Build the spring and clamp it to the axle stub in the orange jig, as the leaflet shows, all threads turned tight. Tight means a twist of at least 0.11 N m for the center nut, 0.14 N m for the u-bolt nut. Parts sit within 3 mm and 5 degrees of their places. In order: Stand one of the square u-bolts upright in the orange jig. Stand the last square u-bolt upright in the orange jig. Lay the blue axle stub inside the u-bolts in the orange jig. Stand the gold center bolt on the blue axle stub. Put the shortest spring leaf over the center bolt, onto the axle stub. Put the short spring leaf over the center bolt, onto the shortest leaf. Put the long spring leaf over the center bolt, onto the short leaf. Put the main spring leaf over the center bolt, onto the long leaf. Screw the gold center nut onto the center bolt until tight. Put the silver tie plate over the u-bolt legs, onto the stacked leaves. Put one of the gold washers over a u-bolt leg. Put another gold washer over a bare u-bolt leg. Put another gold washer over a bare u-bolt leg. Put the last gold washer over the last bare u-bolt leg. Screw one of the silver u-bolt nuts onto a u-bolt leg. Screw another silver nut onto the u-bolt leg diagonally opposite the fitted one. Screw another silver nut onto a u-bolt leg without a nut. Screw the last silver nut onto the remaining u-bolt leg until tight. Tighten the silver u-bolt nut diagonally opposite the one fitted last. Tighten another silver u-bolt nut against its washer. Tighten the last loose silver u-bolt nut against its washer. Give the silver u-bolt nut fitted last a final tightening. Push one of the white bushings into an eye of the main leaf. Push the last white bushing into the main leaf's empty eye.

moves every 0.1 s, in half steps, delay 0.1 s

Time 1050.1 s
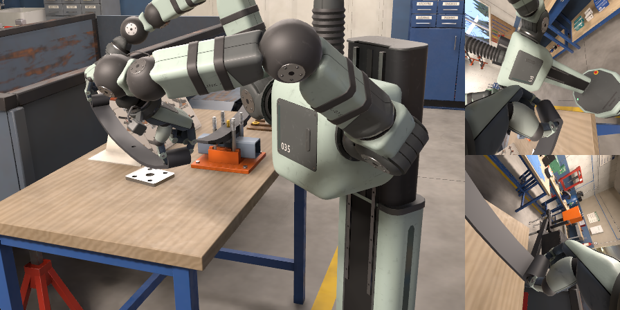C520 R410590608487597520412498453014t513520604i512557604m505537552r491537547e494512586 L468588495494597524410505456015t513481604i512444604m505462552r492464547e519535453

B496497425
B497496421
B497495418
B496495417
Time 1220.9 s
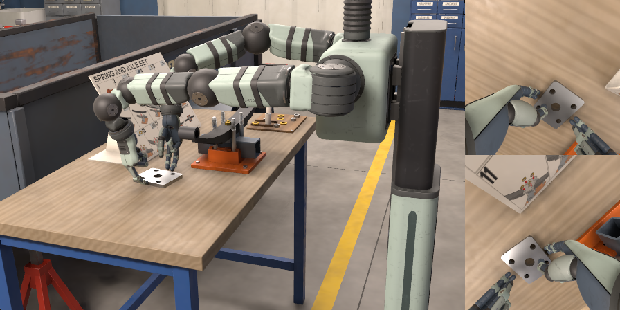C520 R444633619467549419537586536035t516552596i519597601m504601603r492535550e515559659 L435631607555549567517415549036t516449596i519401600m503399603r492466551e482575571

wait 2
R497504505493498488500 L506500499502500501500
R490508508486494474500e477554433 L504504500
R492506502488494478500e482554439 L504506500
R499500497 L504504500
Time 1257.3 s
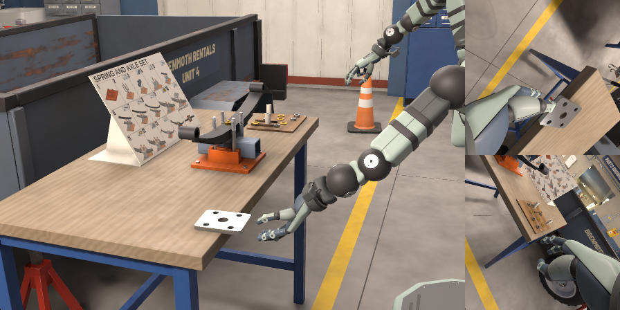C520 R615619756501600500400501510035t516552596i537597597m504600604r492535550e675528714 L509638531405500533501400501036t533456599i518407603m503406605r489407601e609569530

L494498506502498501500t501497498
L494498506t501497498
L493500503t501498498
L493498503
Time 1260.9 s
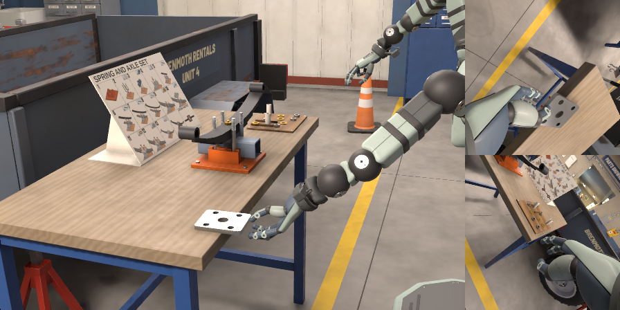C520 R615619756501600500400501510035t516552596i537597597m504600604r492535550e675528714 L504639532405499532501400500030t520453598i518411604m503410605r489422602e606572531

L499498502500498504500
L498500503
L499500502501500503500
L499500502502500504500
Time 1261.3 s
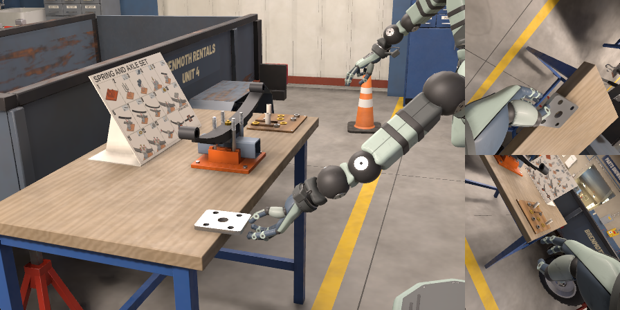C520 R615619756501600500400501510035t516552596i537597597m504600604r492535550e675528714 L504639533405497531503400500029t520452598i518411604m503410605r489422602e606573531

L499500502501500506500
L499500502
L499498502501500503500
L499498502501500503500
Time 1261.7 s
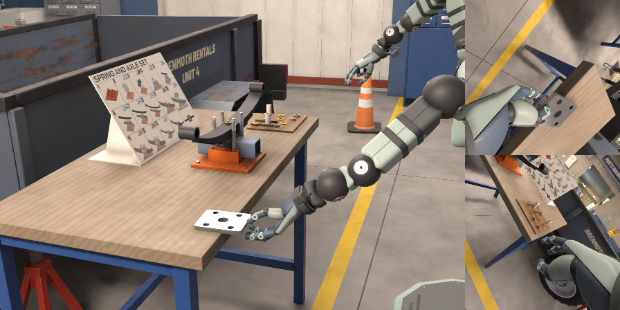C520 R615619756501600500400501510035t516552596i537597597m504600604r492535550e675528714 L503639533405495531506400499029t520452598i518411604m503410605r489422602e606574530

L499500502500500504500
hold
hold
hold
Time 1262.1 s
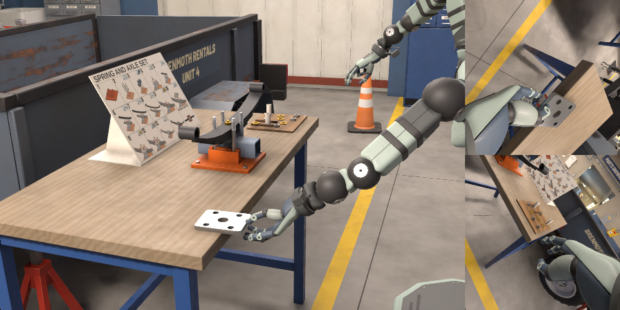C520 R615619756501600500400501510035t516552596i537597597m504600604r492535550e675528714 L502640533405492531508400499029t520452598i518411604m503410605r489422602e606576530

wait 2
Lt494533507i500515502m500517500r500505500
Lt493542507i500512501m500514500r500502500
Lt494540506i500506501m500508500r500497500
Lt496531501i500496500m500496500r500492500
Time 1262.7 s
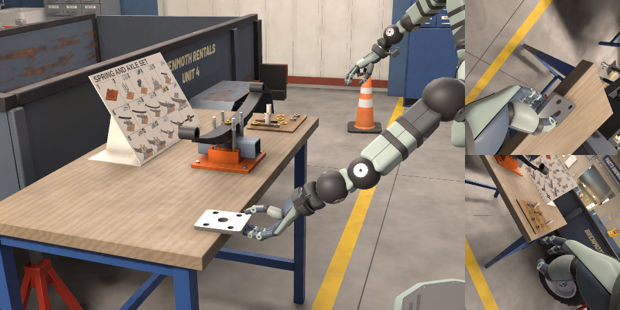C520 R615619756501600500400501510035t516552596i537597597m504600604r492535550e675528714 L502640533405492531508400499046t515481605i518423606m503423605r489425602e606575530

Lt498519499i500494500m500491500r500490500
Lt499515498i500494499m500489500r500490500
Lt500509498
Li500496500r500495500
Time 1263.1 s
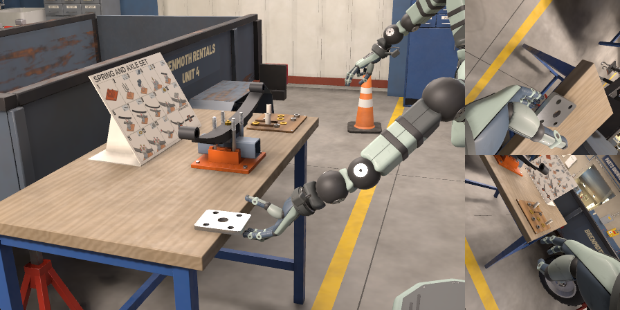C520 R615619756501600500400501510035t516552596i537597597m504600604r492535550e675528714 L502640533405492531508400499079t512506604i518415605m503413606r489413602e606575530

hold
Li500498500
L498498503t500501500i500498500
L491500506502500501500
L486502507
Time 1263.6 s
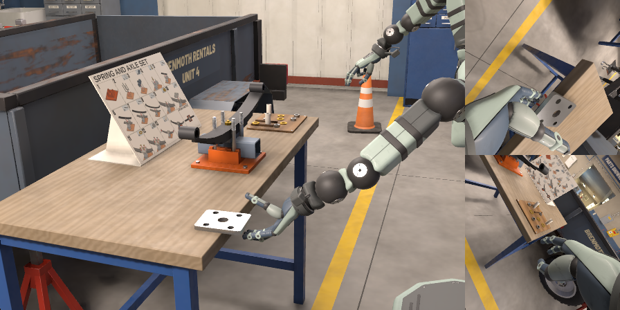C520 R615619756500600500400501510035t516552596i537597597m504600604r492535550e675528714 L502640533405492531508400499081t513510603i518411604m503410606r489409602e605576530

L484502506
L484500506501500498500
L486500507
L488500507
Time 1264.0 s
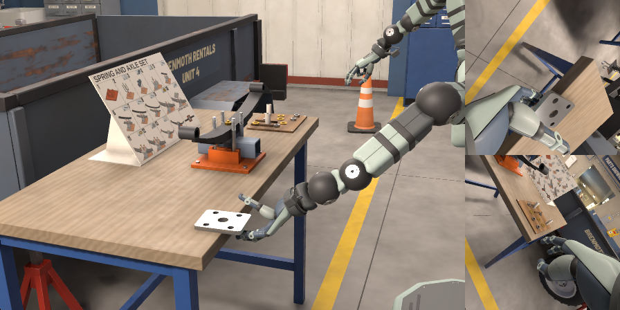C520 R615619756501600500400501510035t516552596i537597597m504600604r492535550e675528714 L498640535405492531507400498081t513511603i518412605m503410606r489410602e603578531

L492498505
hold
L499498502
hold
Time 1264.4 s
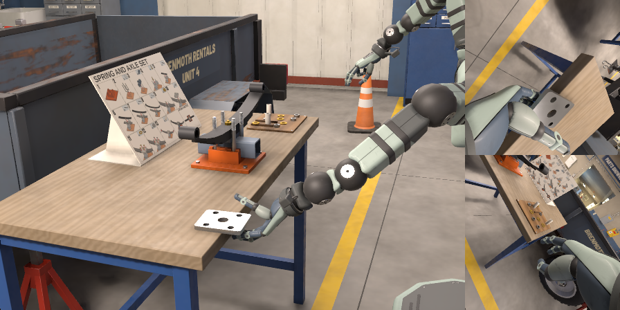C520 R615619756501600500400501510035t516552596i537597597m504600604r492535550e675528714 L496641535405493531507400498081t513511603i518412605m503410606r489410602e601579533

L502496501
hold
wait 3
Lt502491502r500506501
Lt503482503r500509501
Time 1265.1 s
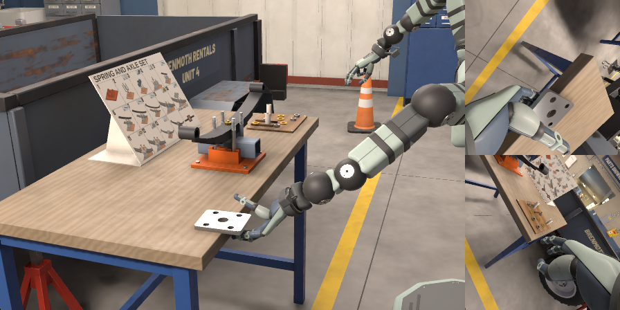C520 R615619756501600500400501510035t516552596i537597597m504600604r492535550e675528714 L496641535405493531507400498081t513511603i518412605m503410606r489410602e601579533

Lt504470504
Lt504465502r500507500
Lt502474500r500506500
Lt502478496r500506499
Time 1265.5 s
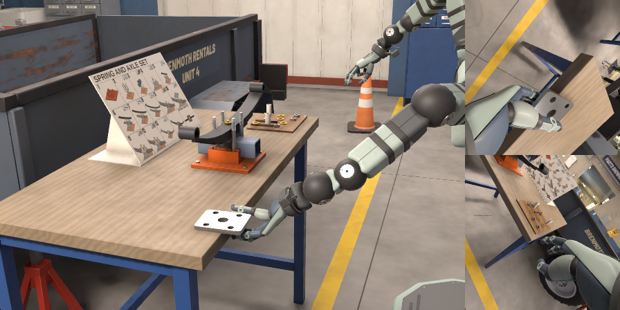C520 R615619756501600500400501510035t516552596i537597597m504600604r492535550e675528714 L496641535405493531507400498060t516484608i518412605m503410606r489419603e601579533

Lt502484495r500505499
Lt502487495r500504499
Lt502489494
Lt501491495
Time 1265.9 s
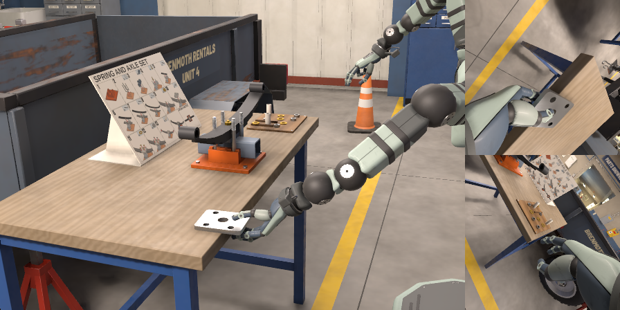C520 R615619756501600500400501510035t516552596i537597597m504600604r492535550e675528714 L496641535405493531507400498037t519461603i518412605m503410606r489425602e601579533

Lt501494496
hold
Li500498499m500506500
Li500503501m500515501
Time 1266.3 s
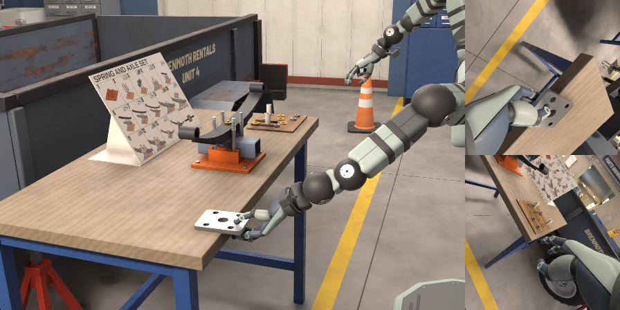C520 R615619756501600500400501510035t516552596i537597597m504600604r492535550e675528714 L496641535405493531507400498028t520452598i518412605m503411606r489426602e601579533

Li500504501m500515501
Lm500515500
Li500502500m500509499
Li501498500
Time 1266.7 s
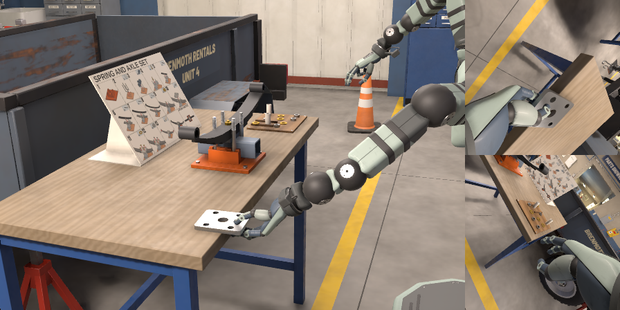C520 R615619756501600500400501510035t516552596i537597597m504600604r492535550e675528714 L496641535405493531507400498016t520452598i518419607m503428606r489426602e601579533

Lm500503499
Lm500504499
Li500501500m500506498
Li500503500m500507498
Li499504501
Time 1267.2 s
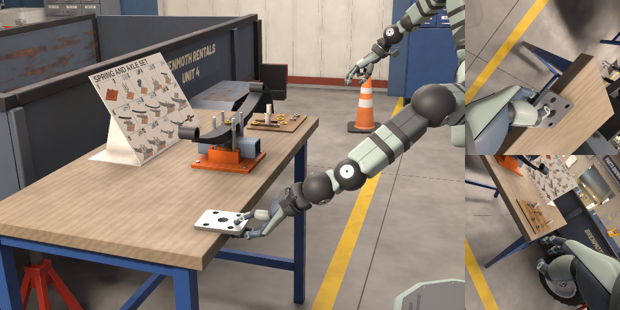C520 R615619756501600500400501510035t516552596i537597597m504600604r492535550e675528714 L496641535405493531507400498015t520452598i519418606m503431605r489426602e601579533

Li499505500m500507499
Li500505501m500507500
Li500502500
Li500503500
Lm501506500
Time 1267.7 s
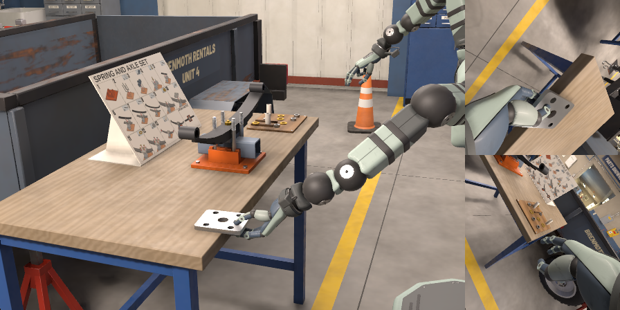C520 R615619756501600500400501510035t516552596i537597597m504600604r492535550e675528714 L496641535405493531507400498012t520452598i518424607m503432605r489426602e601579533

hold
Li500503499m501505499
hold
Li500503500m500505498
Li500505499m499504498
Lm499504497
Lm498504498
Li500505499
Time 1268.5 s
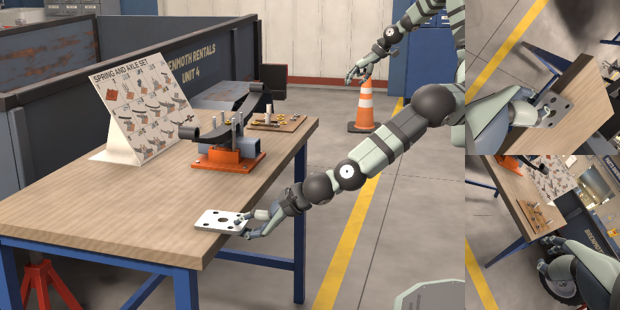C520 R615619756501600500400501510035t516552596i537597597m504600604r492535550e675528714 L496641535405493531507400498009t520452598i518431606m503431605r489426602e601579533

Li500507499m499505500
Li500508499m500505502
Lt499499499i500510498m502504502
Lt497498499i500510499m503504503
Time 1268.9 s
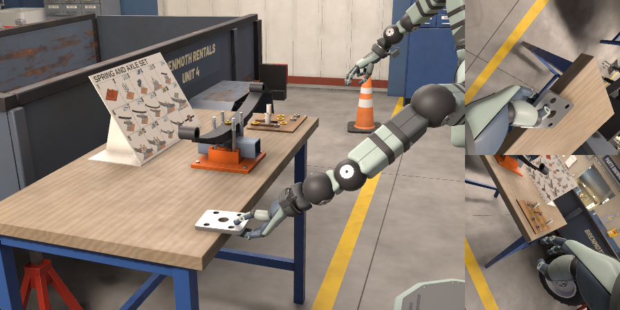C520 R615619756501600500400501510035t516552596i537597597m504600604r492535550e675528714 L496641535405493531507400498008t520453598i518432605m502432605r489426602e601579533

Lt496497498i499511499m504502501
Lt495496497i499510500m503501500
Lt496494496i499509500m501499498
Lt497492494m498495497
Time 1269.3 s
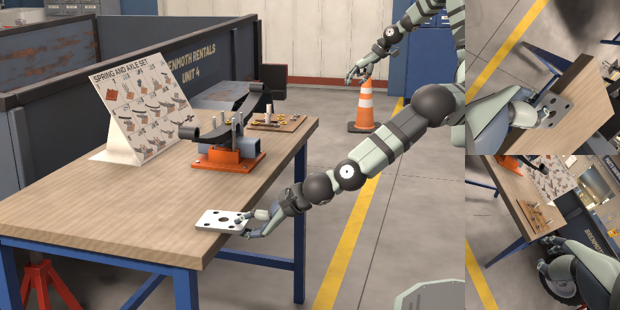C520 R615619756501600500400501510035t516552596i537597597m504600604r492535550e675528714 L496641535405493531507400498007t516453598i517434605m506432607r489426602e601579533

L503494502501500503500
L503494502501500506500
L503494502501500506500t500500502i501503499m499502501
L503494502502500508500t500501503i502503499
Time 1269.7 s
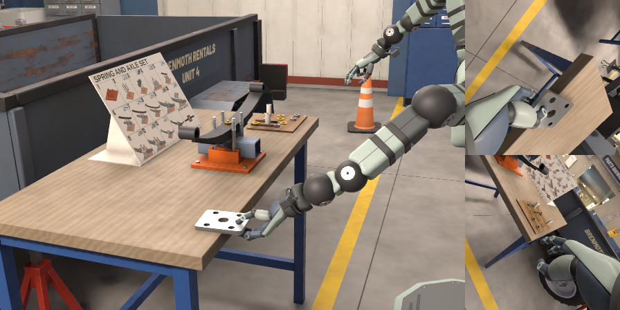C520 R615619756501600500400501510035t516552596i537597597m504600604r492535550e675528714 L496641535405491531509400497008t514450596i517431606m504428604r489426602e601580532

L504494500502500508500t501502504i503503499
L504494500502500508500t501502502i502507499m500504500
L504494500502500508500t500500499i500510499m499506499
L504494500503502507500t499499498m499508499
